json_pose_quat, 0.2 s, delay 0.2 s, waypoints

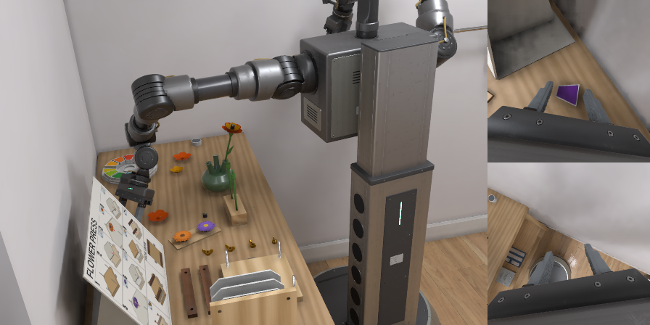R 467 -108 364, 37 10 -92, 48 -87 10, 59. L 113 769 36, -37 48 -80, 80 60 0, 59. Base. Camera -1322 848 962, 84 -27 -47, -34 -94 -6
{"right": {"position": [0.467, -0.108, 0.364], "rotation": [0.001, -0.947, -0.252, -0.197], "gripper": 0.059}, "left": {"position": [0.113, 0.769, 0.036], "rotation": [0.285, -0.422, -0.849, -0.140], "gripper": 0.059}, "base": [0.000, 0.000, 0.000]}

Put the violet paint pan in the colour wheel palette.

{"right": {"rotation": [-0.004, -0.947, -0.252, -0.199]}, "left": {"position": [0.113, 0.769, 0.023], "rotation": [0.286, -0.420, -0.850, -0.139]}, "base": [0.000, 0.000, -0.001]}
